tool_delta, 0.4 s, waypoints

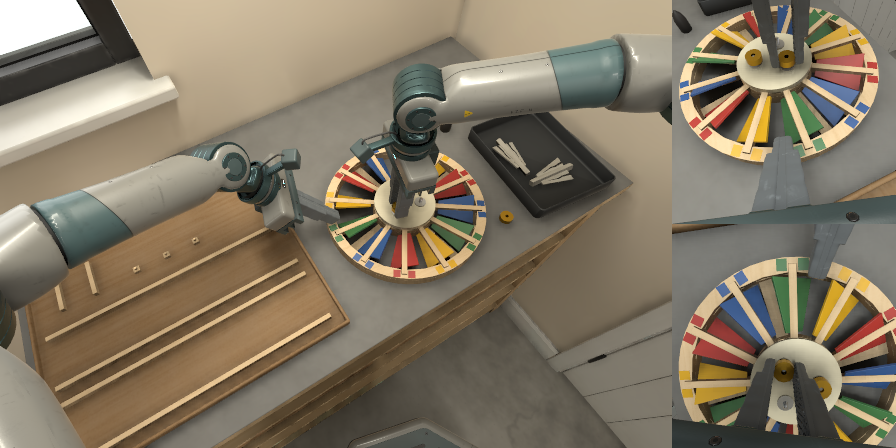R 101 626 410, 0 100 0, -25 0 97, 23. L -29 646 399, 60 79 15, 24 0 -97, 0. Base. Camera 1549, -3 86 51, 100 3 0

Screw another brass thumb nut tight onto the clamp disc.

R501500501500500499515 L497501503500499500500 B500500500
